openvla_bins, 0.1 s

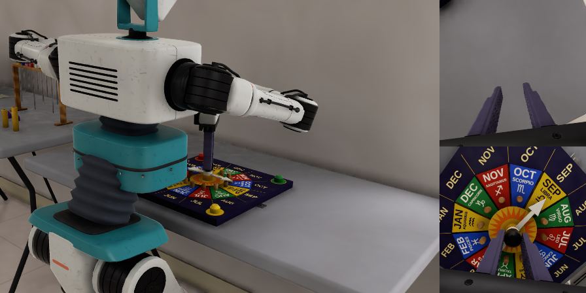R -35 51 1525, -4 96 29, -9 28 -95, 31. L -356 -74 1784, -4 96 29, -88 10 -47, 40. Base. Camera 573, 4 -96 -29

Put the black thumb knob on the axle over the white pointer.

128 128 128 128 134 130 91 128 128 128 128 128 128 79 128 128 128
